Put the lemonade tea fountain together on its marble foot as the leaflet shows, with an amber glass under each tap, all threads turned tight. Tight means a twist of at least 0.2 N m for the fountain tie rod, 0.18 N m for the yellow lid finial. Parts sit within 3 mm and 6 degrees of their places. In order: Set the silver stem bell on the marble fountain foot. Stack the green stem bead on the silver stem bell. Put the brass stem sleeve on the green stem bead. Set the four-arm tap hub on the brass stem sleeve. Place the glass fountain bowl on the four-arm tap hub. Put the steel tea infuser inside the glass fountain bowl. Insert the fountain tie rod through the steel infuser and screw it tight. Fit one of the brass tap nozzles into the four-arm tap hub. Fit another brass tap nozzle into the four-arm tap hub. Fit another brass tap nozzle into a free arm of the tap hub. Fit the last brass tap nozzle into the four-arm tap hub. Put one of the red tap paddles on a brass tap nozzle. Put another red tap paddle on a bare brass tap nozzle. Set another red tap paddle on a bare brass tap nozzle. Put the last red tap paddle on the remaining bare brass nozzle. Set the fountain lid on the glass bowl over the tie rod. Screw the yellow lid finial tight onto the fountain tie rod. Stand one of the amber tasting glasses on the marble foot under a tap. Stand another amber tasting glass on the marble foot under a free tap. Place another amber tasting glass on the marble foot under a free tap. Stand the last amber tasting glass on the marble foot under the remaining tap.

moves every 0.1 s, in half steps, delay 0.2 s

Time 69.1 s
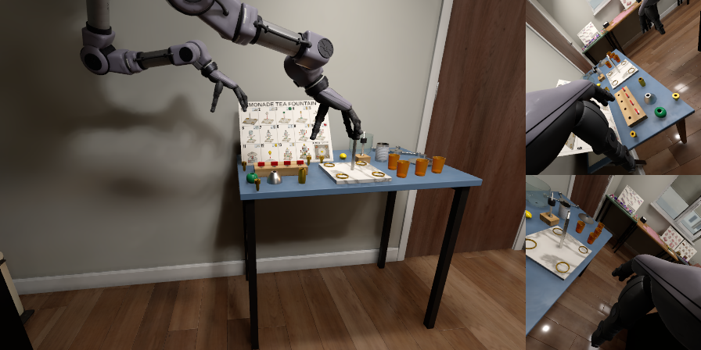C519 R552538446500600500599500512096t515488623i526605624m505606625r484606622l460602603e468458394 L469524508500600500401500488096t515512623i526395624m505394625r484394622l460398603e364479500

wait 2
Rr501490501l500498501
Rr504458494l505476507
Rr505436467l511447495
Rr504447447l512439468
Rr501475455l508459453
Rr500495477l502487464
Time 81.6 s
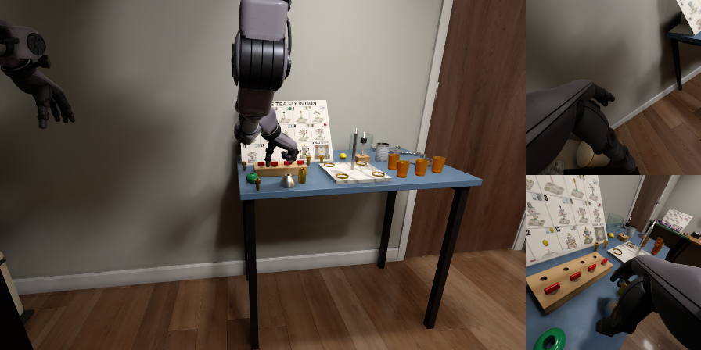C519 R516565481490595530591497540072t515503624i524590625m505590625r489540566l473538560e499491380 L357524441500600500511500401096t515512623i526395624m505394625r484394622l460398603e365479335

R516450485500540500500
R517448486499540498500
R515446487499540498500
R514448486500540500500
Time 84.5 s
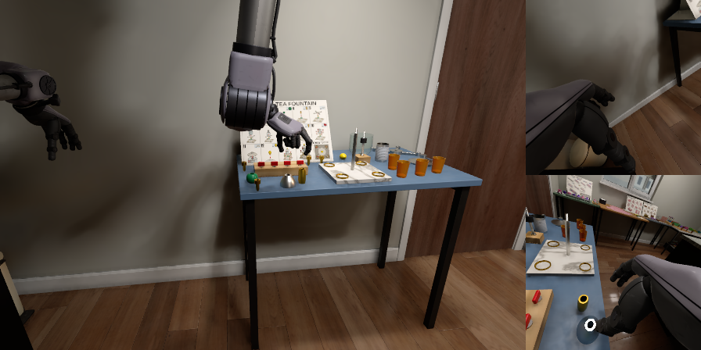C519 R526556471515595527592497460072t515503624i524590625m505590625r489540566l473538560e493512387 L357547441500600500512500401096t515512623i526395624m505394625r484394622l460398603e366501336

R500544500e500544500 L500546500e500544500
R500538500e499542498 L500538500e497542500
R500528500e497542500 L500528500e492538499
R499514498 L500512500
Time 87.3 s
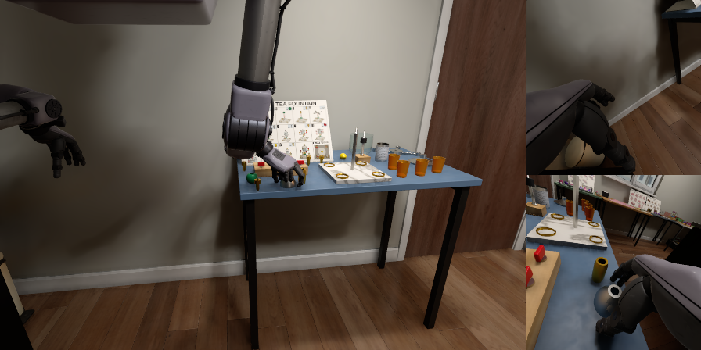C519 R522584477515595527591497460072t515503624i524590625m505590625r489540566l473538560e492523395 L357558441500600500511500401096t515512623i526395624m505394625r484394622l460398603e365513335

R500504500
hold
R500500500
Rm500501500
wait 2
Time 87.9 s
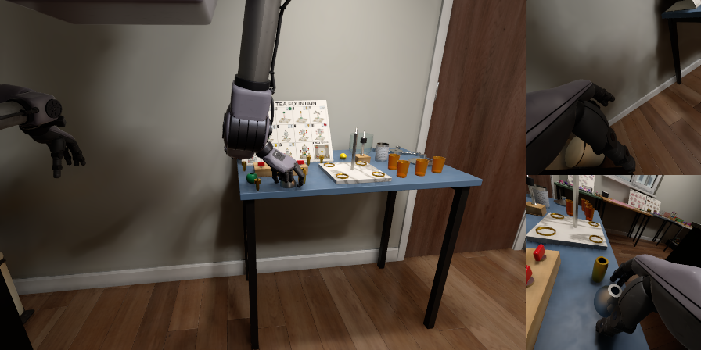C519 R522585477516595527591496460072t515503624i524590625m505590625r489540566l473538560e492523395 L357558441500600500511500401096t515512623i526395624m505394625r484394622l460398603e365513335

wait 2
Rt500502500i500499500m500499500
Rt500505500i500495500m500495500
Rt500506500
Rt500506500i500495500m500495500
Rt500505500i500495500m500495500
Rt500505500i500495500m500495500
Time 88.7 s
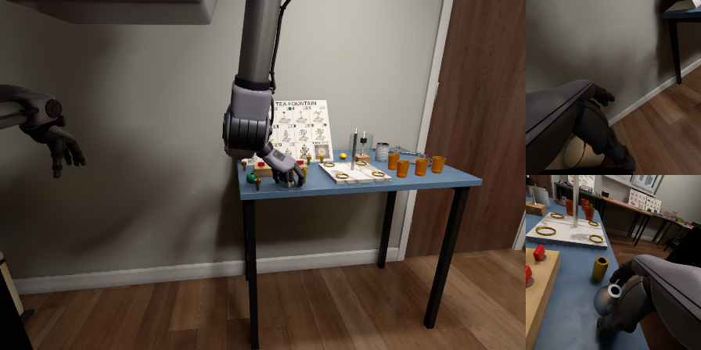C519 R522585477515595527591496460064t515508624i524586625m505587625r489540566l473538560e492523395 L357558441500600500511500401096t515512623i526395624m505394625r484394622l460398603e365513335

Rt500504500i500495500m500495500
Rt500504500i500495500m500495500
Rt500499500i500495500m500495500
Ri500499500m500495500
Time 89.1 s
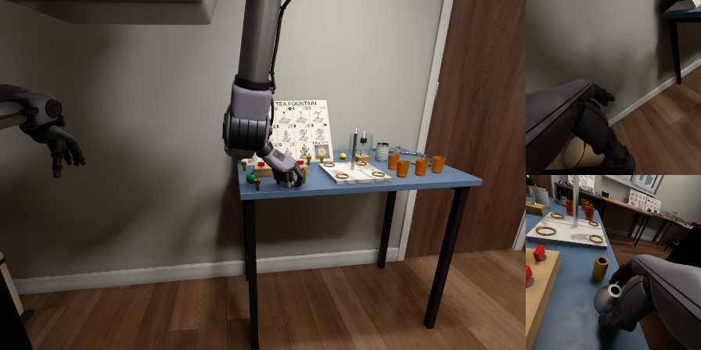C519 R522585477516595527592496460054t515512624i524580625m505582625r489540566l473538560e492523395 L357558441500600500511500401096t515512623i526395624m505394625r484394622l460398603e365513335

Rt500506500i500498500m500498500r500500499
Rt501517498i500495499m500496499r500500497l500500498
Rt502526496i499489499m500492498
R500500500m500491498r500500497l500500497
R500496500t502524495i499487498m500488497r500500497
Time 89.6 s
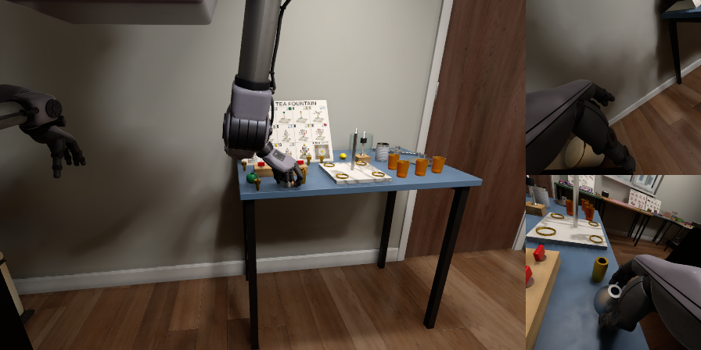C519 R522585477515595527592496460050t515514624i523579625m505580625r489540565l473538559e492523395 L357558441500600500511500401096t515512623i526395624m505394625r484394622l460398603e365513335

R500480500t502523496i499486498l500500498
R500460500r500500497l500500498
R503442500i499487498r500500497l500500498
R507428502500498500500
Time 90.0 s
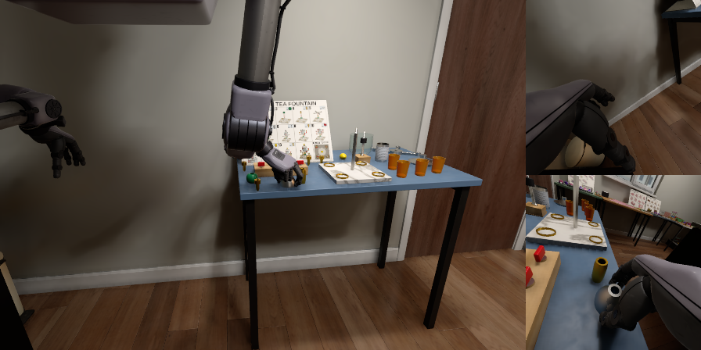C519 R522583477515595527592497460049t515515624i523578625m505579625r489540561l473538556e492523395 L357558441500600500511500401096t515512623i526395624m505394625r484394622l460398603e365513335

R514414507500496500500r500501497l500501498
R522408511500494500500
R535404515500492500500
R546402519500490500500r500501499l500501498
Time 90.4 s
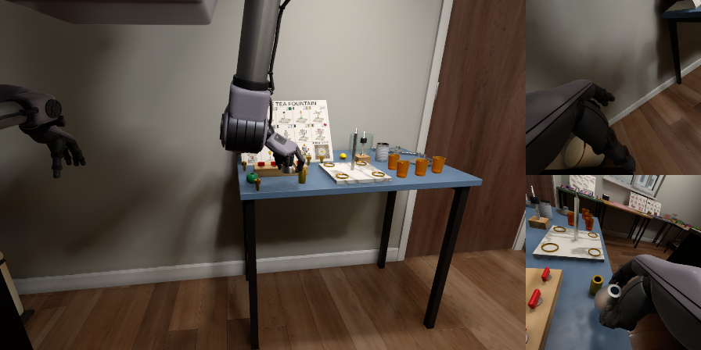C519 R524569478515595527592497461049t515515624i523578625m505579625r489540558l473538554e491523393 L357558441500600500511500401096t515512623i526395624m505394625r484394622l460398603e365513335

R557406526499486498500
R567412528500482497500
R575420532502482499500t502524495r500501499l500501499
R581424532500480500500
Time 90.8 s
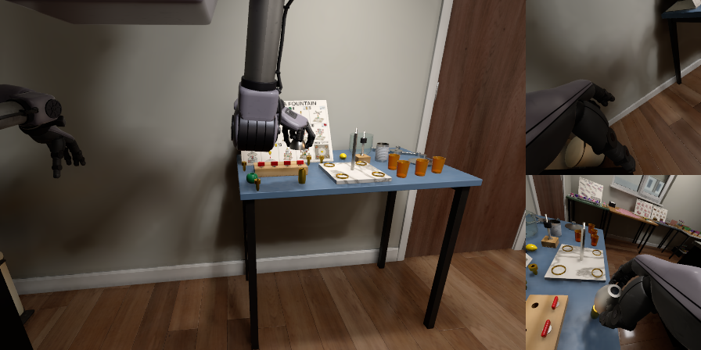C519 R533549481512595528595497468049t515515624i523578625m505579625r488542556l472539552e498524397 L357558441500600500511500401096t515512623i526395624m505394625r484394622l460398603e365513335

R587434537500480500500
R594444539500478500500
R598464541502478499500
R601478541502478499500
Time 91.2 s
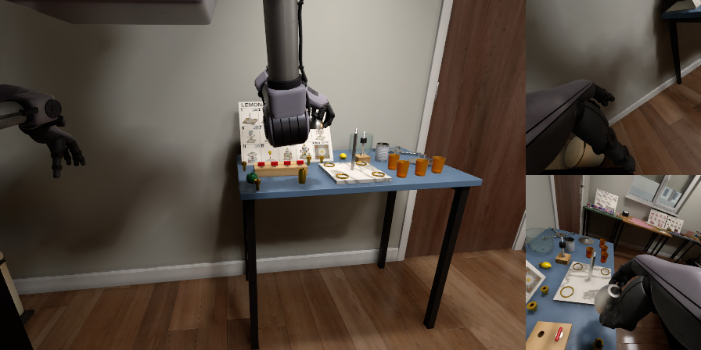C519 R549533488508595530598497482049t514515624i523578625m505579625r488543556l472540551e517522404 L357558441500600500511500401096t515512623i526395624m505394625r484394622l460398603e365513335

R605496543499478498500
R606508545499480498500
R598516541502482499500
R589518536503484500500
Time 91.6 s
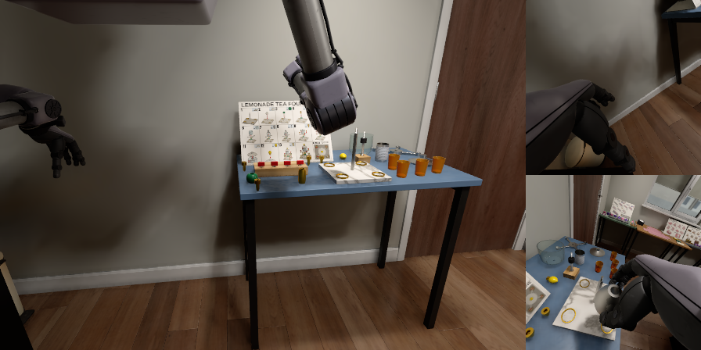C519 R570528497504595530600497499049t514515624i523578625m505579625r488543556l472540551e542514406 L357558441500600500511500401096t515512623i526395624m505394625r484394622l460398603e365513335

R560524523503488500500
R531528513
R508524504500498500500
R501512502t504524496
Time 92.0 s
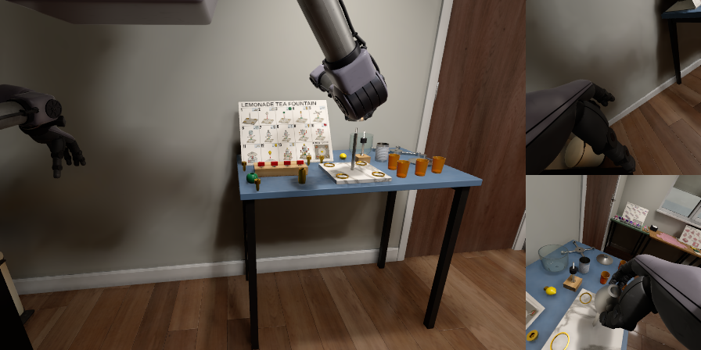C519 R588532504500595531599497510049t514515624i523578625m505579625r488543556l472540551e555506407 L357558441500600500511500401096t515512623i526395624m505394625r484394622l460398603e365513335

hold
R500500500
hold
hold
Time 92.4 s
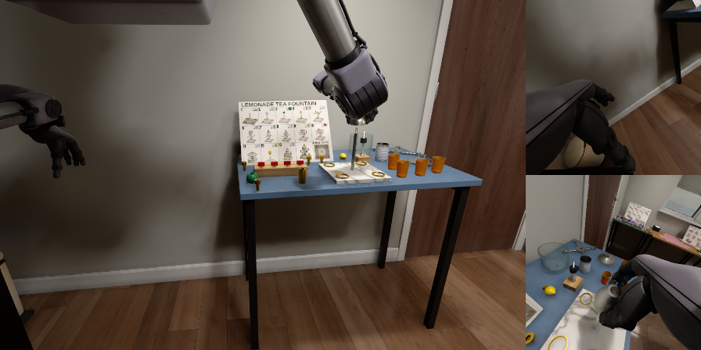C519 R589535505500595531599497511049t515515624i523578625m505579625r488543556l472540551e555506407 L357558441500600500511500401096t515512623i526395624m505394625r484394622l460398603e365513335

hold
R500500500
R497506500502500499500
R496510501503500497500t501524495m500489498
R496512501503500497500
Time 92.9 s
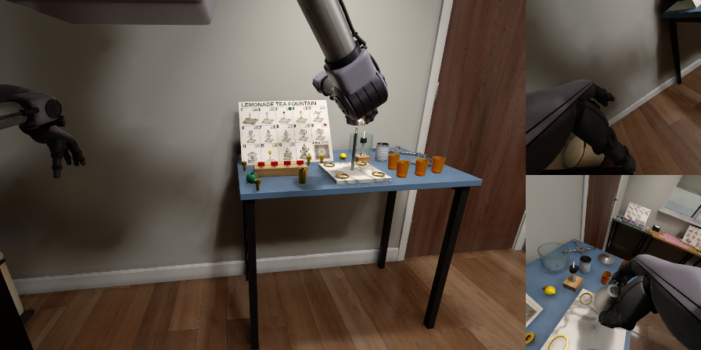C519 R589535505500595531599497511049t516515625i523578625m505579625r488543556l472540551e555507406 L357558441500600500511500401096t515512623i526395624m505394625r484394622l460398603e365513335

R500510500
R502510499
R500510500
R500512500
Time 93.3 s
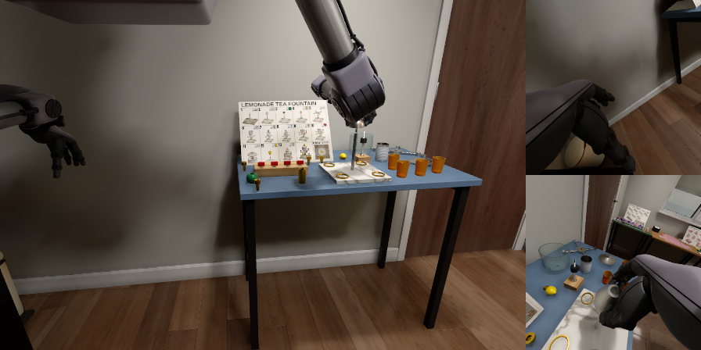C519 R588538505501595533599495511049t515515625i523578625m505579625r488543556l472540551e553508406 L357558441500600500511500401096t515512623i526395624m505394625r484394622l460398603e365513335

R500512500
R500510500
R500510500
R500510500
